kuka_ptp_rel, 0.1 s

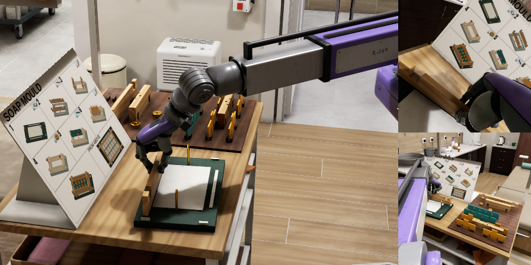R joints -19 87 189 -20 -60 38, 779 204 68, -8 1 -100, 97 -24 -8, 8, tips 15 36 123, 22 59 121, 4 59 121, -9 31 78, -18 32 70. Torso joints 699. Base. Camera 841 1564 851, -11 -89 -45, -99 12 1

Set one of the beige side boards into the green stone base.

PTP_REL {A1 0.01, A2 -0.21, A3 0.2, A4 -0.04, A5 0.20, A6 0.08}
GRIP(0.0)
